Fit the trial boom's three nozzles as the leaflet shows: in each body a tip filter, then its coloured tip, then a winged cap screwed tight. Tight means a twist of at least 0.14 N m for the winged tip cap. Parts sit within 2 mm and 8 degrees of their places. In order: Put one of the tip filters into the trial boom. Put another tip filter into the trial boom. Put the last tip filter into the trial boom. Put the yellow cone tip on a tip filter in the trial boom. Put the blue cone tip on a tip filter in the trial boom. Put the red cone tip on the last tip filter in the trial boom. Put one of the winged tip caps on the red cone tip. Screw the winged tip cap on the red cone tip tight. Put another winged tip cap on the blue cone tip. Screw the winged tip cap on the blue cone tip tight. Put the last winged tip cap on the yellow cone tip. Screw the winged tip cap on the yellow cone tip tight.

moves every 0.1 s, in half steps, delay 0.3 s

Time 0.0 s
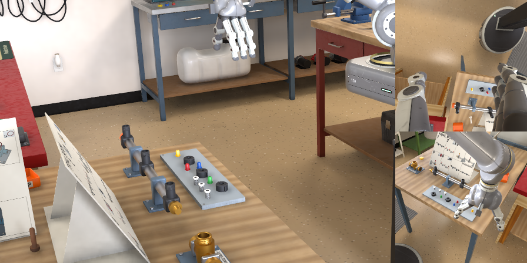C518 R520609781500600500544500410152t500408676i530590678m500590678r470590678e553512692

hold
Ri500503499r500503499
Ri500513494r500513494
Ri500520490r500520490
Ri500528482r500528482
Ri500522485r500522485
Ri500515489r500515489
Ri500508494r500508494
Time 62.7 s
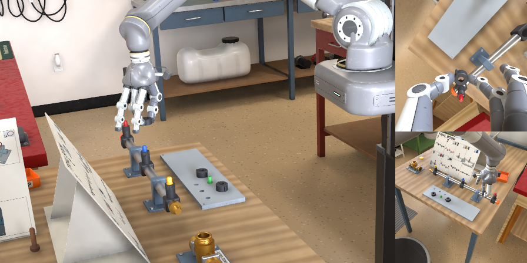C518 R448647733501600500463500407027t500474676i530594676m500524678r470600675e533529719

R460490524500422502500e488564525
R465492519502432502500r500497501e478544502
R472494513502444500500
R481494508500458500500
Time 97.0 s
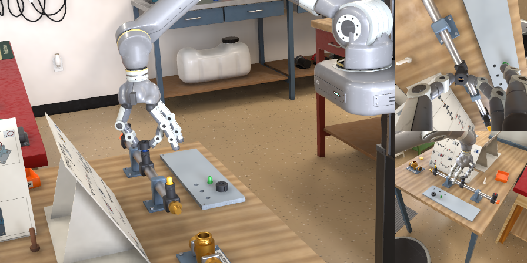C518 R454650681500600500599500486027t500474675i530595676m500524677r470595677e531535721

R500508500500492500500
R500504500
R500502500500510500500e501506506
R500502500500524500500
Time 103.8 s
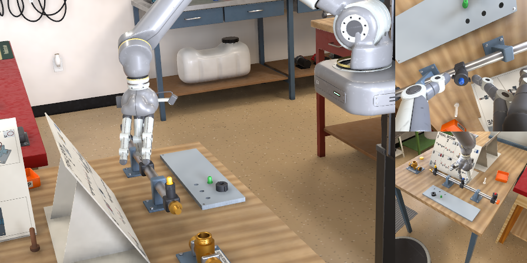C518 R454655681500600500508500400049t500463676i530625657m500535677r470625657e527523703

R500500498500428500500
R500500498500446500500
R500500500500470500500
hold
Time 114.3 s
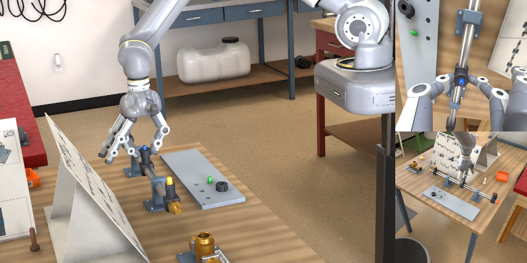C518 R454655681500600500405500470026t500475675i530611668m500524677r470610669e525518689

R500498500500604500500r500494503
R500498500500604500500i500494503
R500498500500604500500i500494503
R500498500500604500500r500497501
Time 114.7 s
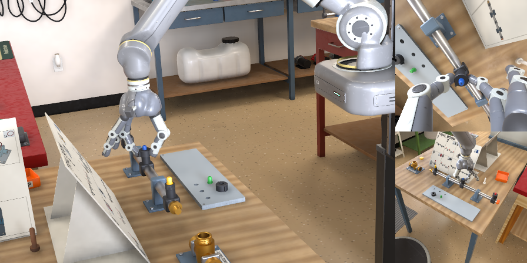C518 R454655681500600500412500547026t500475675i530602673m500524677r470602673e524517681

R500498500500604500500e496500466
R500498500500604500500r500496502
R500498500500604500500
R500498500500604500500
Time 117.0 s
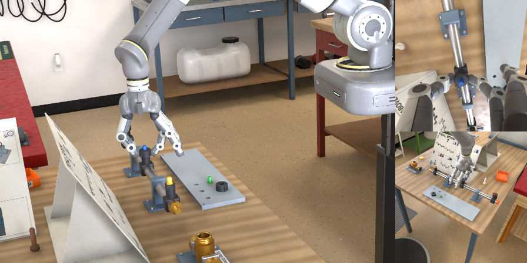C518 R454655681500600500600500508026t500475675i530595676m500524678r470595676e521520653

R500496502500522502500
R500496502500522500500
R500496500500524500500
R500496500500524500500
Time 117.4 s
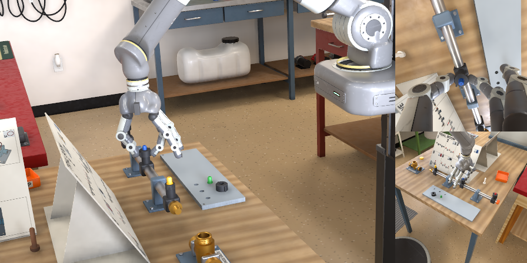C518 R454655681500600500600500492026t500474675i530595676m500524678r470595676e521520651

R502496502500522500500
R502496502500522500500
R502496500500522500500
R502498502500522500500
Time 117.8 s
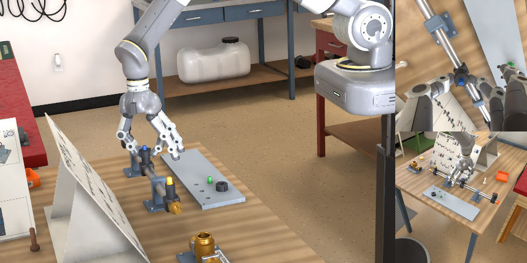C518 R454655681500600500597500475026t500475675i530595676m500524678r470595676e521521649

R502498502500522502500
R503496504500524502500e499510472
R502498502500524500500e497518460
R500498500502520500500e497518464
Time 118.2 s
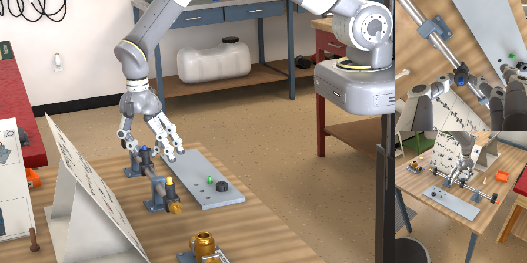C518 R453655680500600500592500460025t500475675i530595676m500524677r470595676e521522647

R500498500500514500500
R500498500500506500500
hold
hold
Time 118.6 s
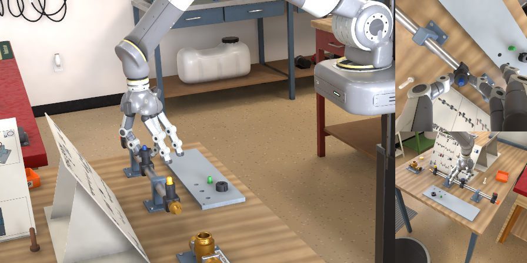C518 R454655681500600500585500447025t500475675i530595676m500524677r470595676e520525641

Rt500512496m500482494
Rt500501500m500499500
Rt500498500m500501500
Rt500497500m500502500
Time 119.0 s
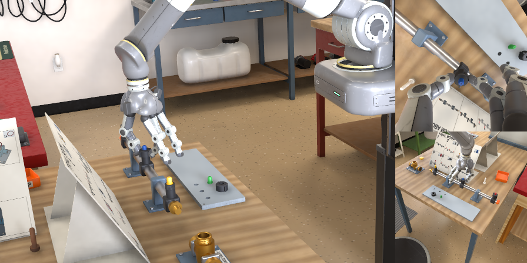C518 R454655681500600500585500447027t500474675i530595676m500524678r470595676e520525641

Rt500496500m500503500
Rt500495500i500508496m500504500r500508496
Rt500495500i500517491m500504500r500517491
Ri500521488r500519489
Ri500519487r500516490
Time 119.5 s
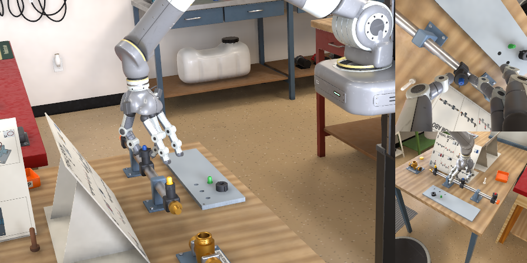C518 R454655681500600500584500446034t500470676i530596676m500528678r470596676e520525641

Rr500510492
R502498500r500509492
R502492500i500503497r500508493e502502489
R500484500i500504497e505504481
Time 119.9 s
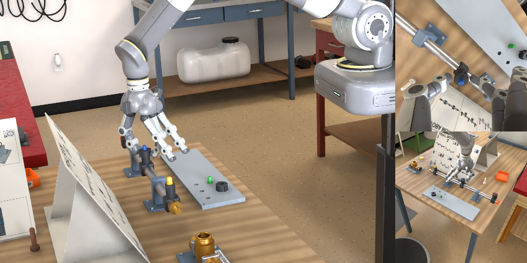C518 R454655681500600500584500446040t500467676i530617664m500531678r470616664e520525641

R500476500r500504497e507498482
R504464497500492500500i500505496
R512454498500478500500i500505496
R525458491500458500500i500505495
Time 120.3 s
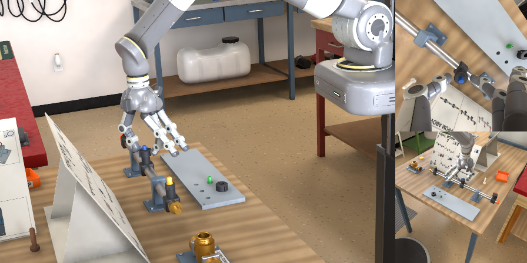C518 R454652681500600500584500446040t500467676i530618663m500531678r470624657e521525638

R542470484500440500500i500505496
R555486478500424500500
R561500477500406498500i500505496
R559510479500396498500i500502498
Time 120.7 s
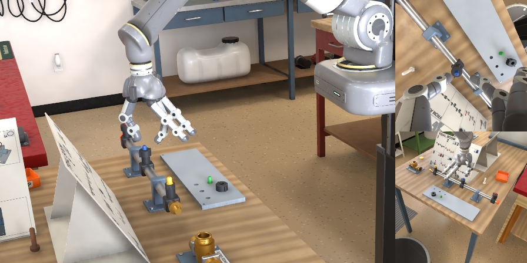C518 R459643679499600500597501474040t500467676i530621660m500531678r470625657e528515639

R557518479500394498500
R557522477500394500500
R555526478500392500500i500502498
R555528480500392498500e512482543
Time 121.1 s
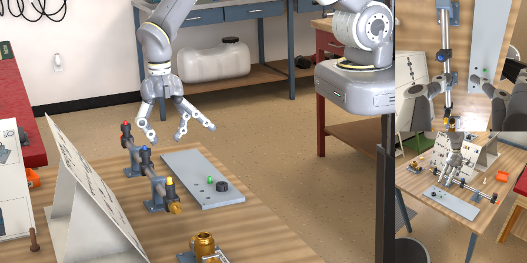C518 R473645674500600500587500549040t500467676i530623658m500531678r470625657e535505646

R553530480500394498500e508486543
R551532480500394500500e505490540
R553532480500394500500
R551534480500394498500
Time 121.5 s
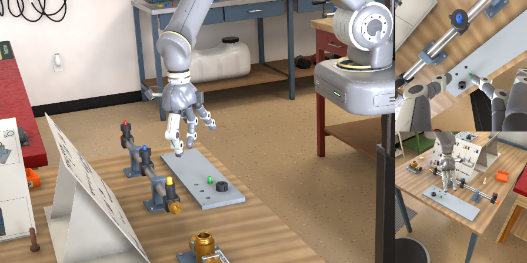C518 R485652669500600500522500598041t500467676i530622659m500531678r470625657e538501655

R550536483500394498500
R548538483500394498500
R544536484498394500500
R534532488498404500500
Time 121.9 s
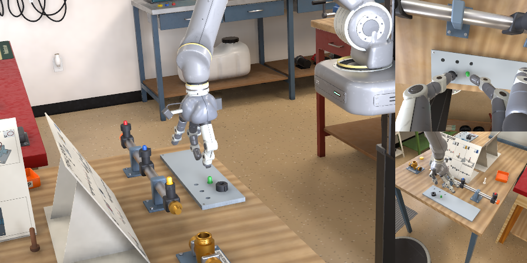C518 R496659665500600501442499582041t500467676i530622659m500531678r470625657e538501662

R527528491500418498500
R517522493500436498500
R509516496500452500500
R504508499500472500500
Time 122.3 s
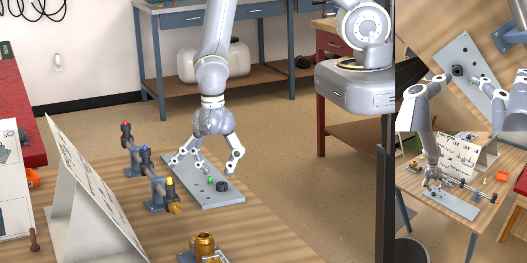C518 R504667662500600500402500521041t500467676i530622659m500531678r470625657e534504666

R500502500500490500500
hold
hold
R500506502
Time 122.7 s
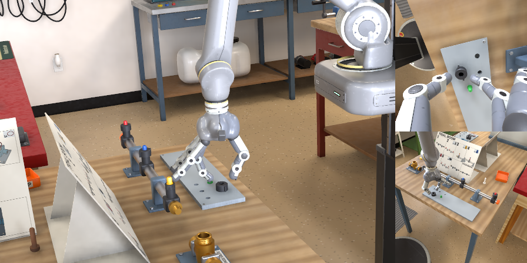C518 R505669662500600500400500496041t500467676i530622659m500531678r470625657e533505667

R500514502500500500500
R500520500
R502522500
R502518502
R500514502
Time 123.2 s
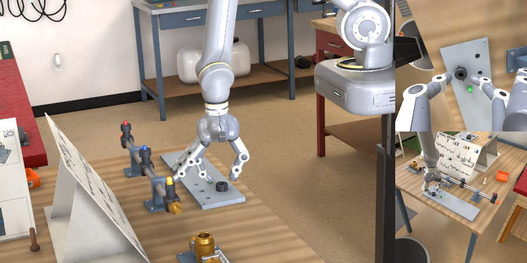C518 R505671662500600500400500496041t500467676i530622659m500531678r470625657e531507667

R500510500
R500506500
hold
hold
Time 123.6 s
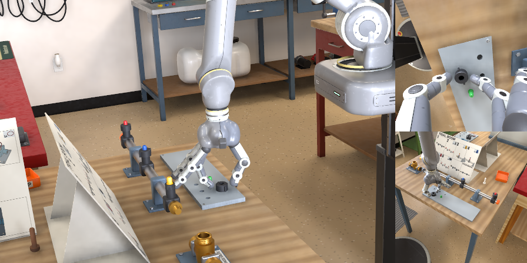C518 R505675662500600500400500496041t500467676i530622659m500531678r470625657e528510666

R500500500
hold
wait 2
R500502500
hold
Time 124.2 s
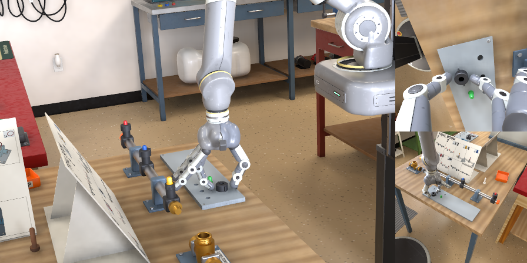C518 R505675662500600500400500496040t500467676i530622659m500531678r470625657e528510666

hold
Rt500505500i500502498m500495500
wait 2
Rt500505500m500495500
Rm500495500
Rt500505500
Rt500502499m500496499
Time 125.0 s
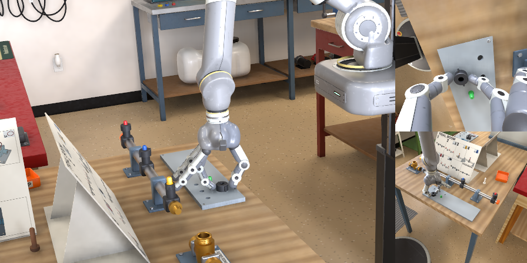C518 R505675662500600500400500496031t500471676i530622660m500526678r470625657e528510666

Rt500506498i500500499m500490497r500497503
Rt500510497i500496503m500483494r500493506
Rt500511497i500493506m500483494r500491508
R500498500t500512497i500493505m500483494r500492507
R500494500i500495503r500492506
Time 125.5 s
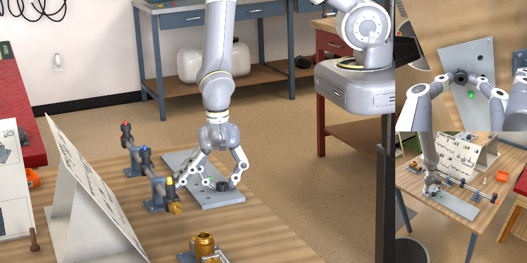C518 R505675662500600500400500496028t500473676i530620661m500524678r470624658e528510666

R500486500i500496503m500483494r500492506
R500476500t500511496i500493504r500494504
R498464498500492500500i500493504r500494504
R497454496500480500500i500496502r500497502
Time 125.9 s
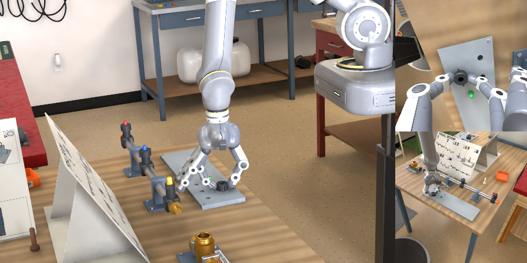C518 R505675662500600500400500496027t500473676i530610668m500523678r470613667e529509666

R494448491500464500500i500496502r500497502
R489444484500448500500i500495503r500497502
R482444477500430498500r500498501
R476448472500414498500e530482539
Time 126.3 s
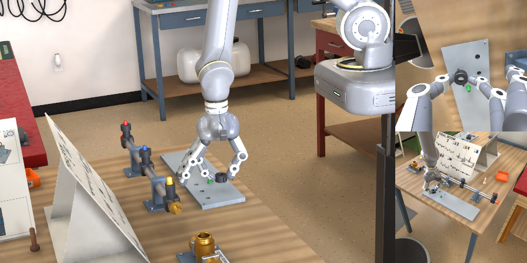C518 R505666661500600500401500485026t500474675i530604672m500523678r470607671e536502669

R472454469500406500500
R469460463500404500500r500498501
R468466457500404498500
R465472454500404498500
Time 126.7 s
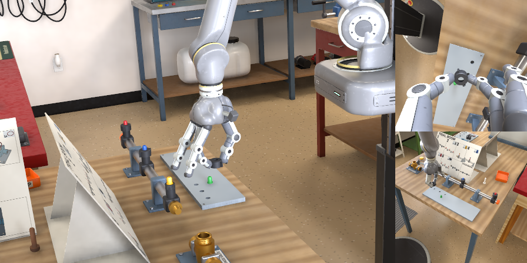C518 R501654656500600500425500433026t500474675i530599675m500523678r470605672e543497676

R463478454500404500500r500497501
R463482452500404500500
R462484450500404500500
R462488450498404500500r500496502
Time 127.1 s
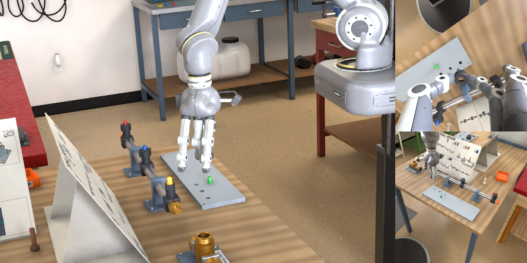C518 R493646646500600500491500400026t500474675i530599675m500523678r470603673e542499680

R460492450498404500500r500495502
R460494450500404500500
R462496450500404500500
R465498452500404500500r500498501
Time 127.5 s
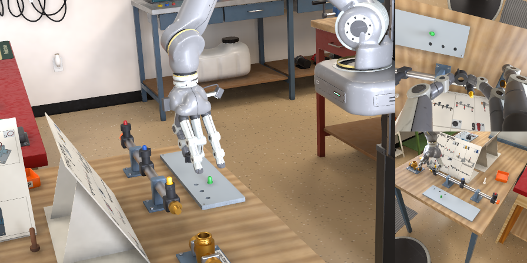C518 R485643635500600500561500421026t500474675i530599675m500523678r470599674e536505682

R470500461500412502500e468534504
R476500470498426502500
R482500479498442500500
R489500486500456500500
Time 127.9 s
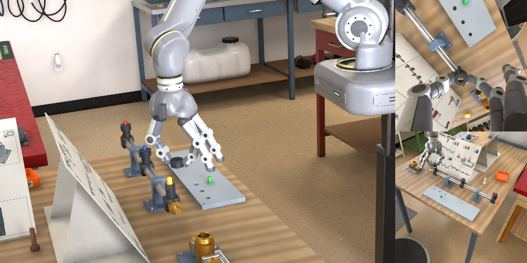C518 R477642625500600500598500483026t500474675i530599675m500523678r470595676e528513682

R494502491500474502500
R497500496500490502500
hold
hold
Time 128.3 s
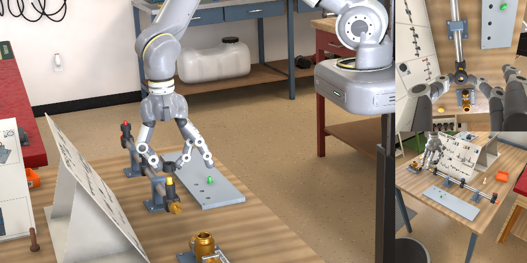C518 R474643620500600500597500524026t500474675i530599675m500523678r470594676e525516682

hold
R502510502500498500500
R503520504500494500500
R501526504500492500500
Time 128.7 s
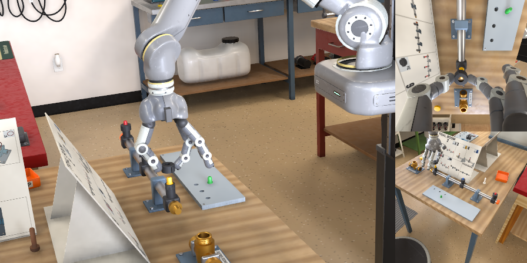C518 R473643620500600500597500526026t500474675i530599675m500523678r470594676e525516682

R498528502500488500500
R500528500500486500500
R500524500498484500500
R500520500498484500500
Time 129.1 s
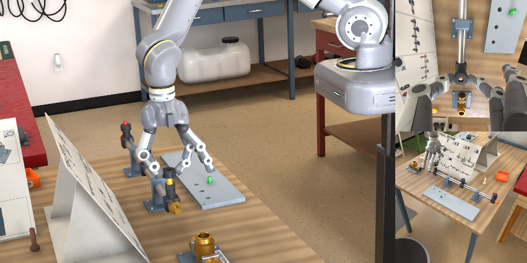C518 R474648621500600500595500532026t500474675i530599675m500523678r470594676e522519682

R500516502500488500500
R500510500500492500500
R500506500500496500500
R500504500500508500500
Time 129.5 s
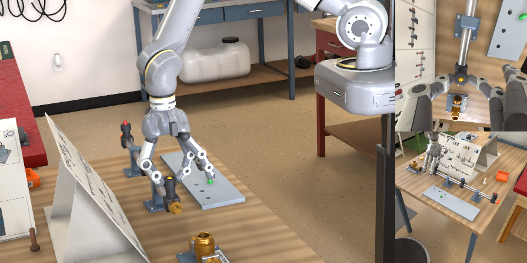C518 R474653621500600500590500543026t500474675i530599675m500523678r470594676e520522682

R500502500500522500500
R500502500500542500500
R500502500500562500500
R500502500500582500500e508480466
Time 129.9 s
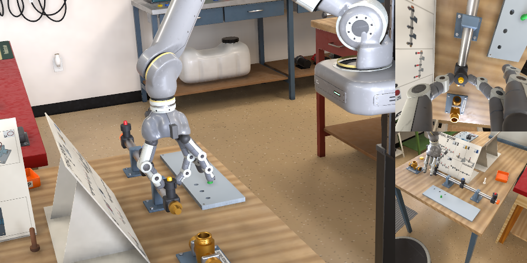C518 R474653621500600500593500537026t500474675i530599675m500523678r470594676e520522682

R500502500500596500500
R500502500500600500500
R500502500500602500500
R500502500500602500500
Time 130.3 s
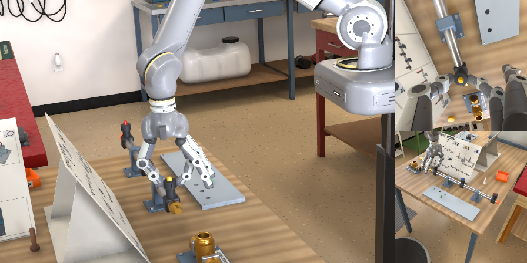C518 R474653620500600500598500479026t500474675i530599675m500523678r470594676e522518676

R500502500500604500500
R500502500500606500500
R500502500500606500500
R500502500500604498500
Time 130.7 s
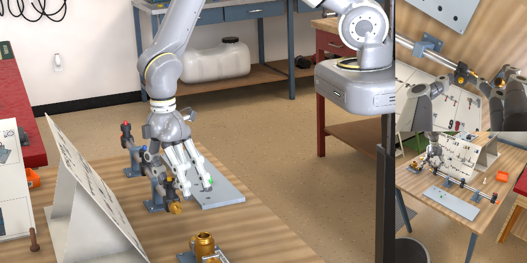C518 R474654620500600499553500415026t500474675i530599675m500523678r470594676e524515670

R500502500500606498500
R500502500502606500500
R500502500502604500500
R500502500500604500500
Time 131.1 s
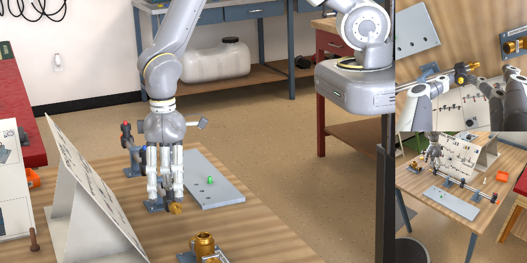C518 R474654620500600499475499403026t500474675i530599675m500523678r470594676e526512662

R500502502500606500500
R500502502500606500500
R500502500500606500500e509498470
R500502502500604500500
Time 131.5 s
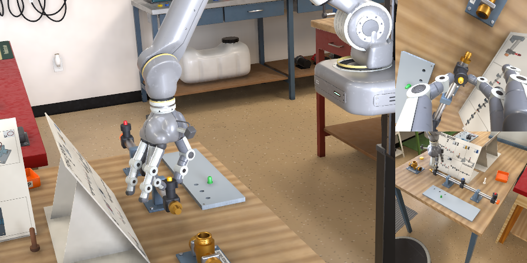C518 R473654620500600500412500452026t500474675i530599675m500523678r470594676e529510654

R500502502500604500500
R500502500500606498500
R500502500500606498500
R500502502500604500500
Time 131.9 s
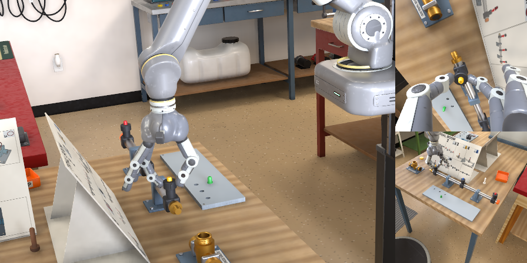C518 R473654620500600500405500531026t500473675i530599675m500523678r470594676e532509646

R500502502500604500500
R502502500500604500500
R500502500502604500500
R500502500502606500500
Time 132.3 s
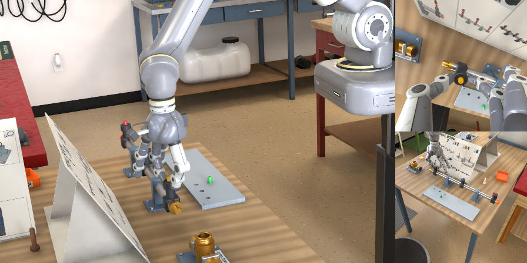C518 R473654621500600499458501591026t500473675i530599675m500523677r470594676e534509638

R500502500500606500500
R502502500500604500500
R500502500500604500500e512510463
R500502500500600500500
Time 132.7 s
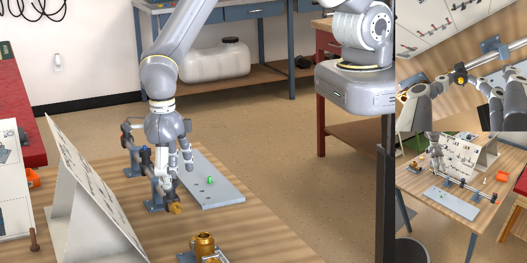C518 R474654621500600500538500592026t500473675i530599675m500523677r470594677e538510628

R500502500500594500500
R500502500502578500500
R500502500502560500500
R500502500500536500500
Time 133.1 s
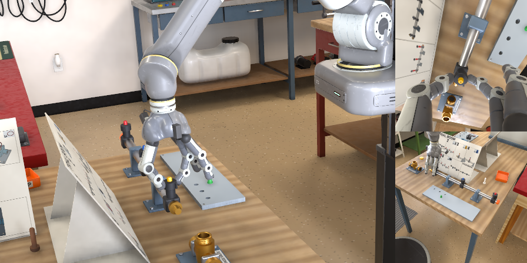C518 R474654621500600499592500539026t500473675i530599675m500523677r470594676e541512620

hold
hold
R500502500500496500500t500510497m500485495
R500502500500490500500t500504499m500494498
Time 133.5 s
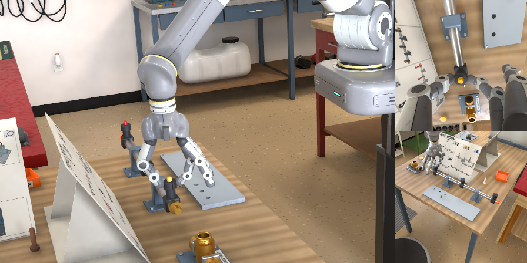C518 R474654620500600500599500510026t500473675i530599675m500523677r470594676e542514616

R500502500500478500500t500499500m500501500
R500502500500466500500t500498500m500502500
R500502500500448500500t500497500m500503500
R500502500500430500500t500496500m500504500
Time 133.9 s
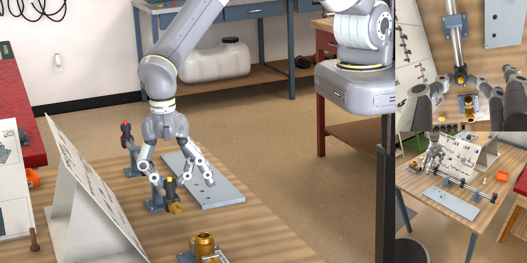C518 R474654620500600500598500518028t500473675i530599675m500524678r470594676e542514617

R500502500500414500500t500490500i500511494m500509500r500513494
R500500502500402500500t500492500i500518488r500519489e482486546
R500500500498398500500t500495500i500518488r500523486
R498500500498398500500i500509493r500518487
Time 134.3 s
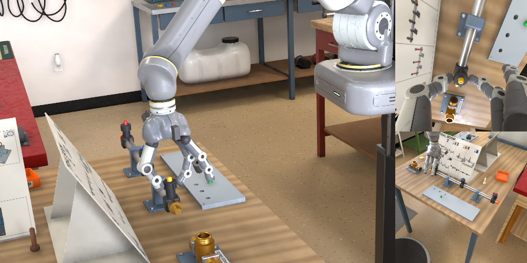C518 R474654620500600500577500564037t500468675i530601674m500529678r470597676e540512622

R500502500500398500500i500508494r500512490
R500502500500398500500i500506495r500506495
R500500500500398500500i500507494r500505496
R500500502498398500500r500503497
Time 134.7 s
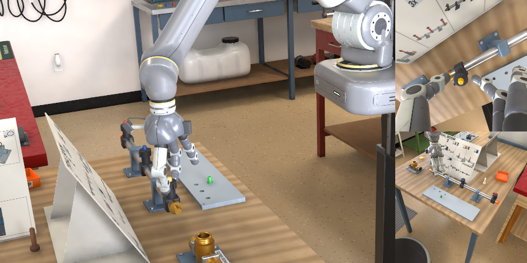C518 R474655620500600500507500600048t500463676i530617664m500534678r470620661e536510632

R500500500498398500500i500504496r500503497
R500500500500398500500i500502498
R500500500500400500500
R500500500500400498500
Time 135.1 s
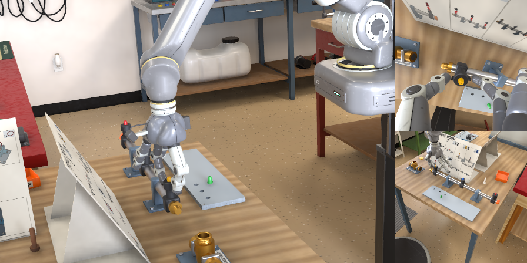C518 R474655621500600500434500575048t500463676i530624658m500534678r470623659e533509640

R500500502500398498500
R500500500500398500500e486506545
R500500500500398500500
R500500502500400500500
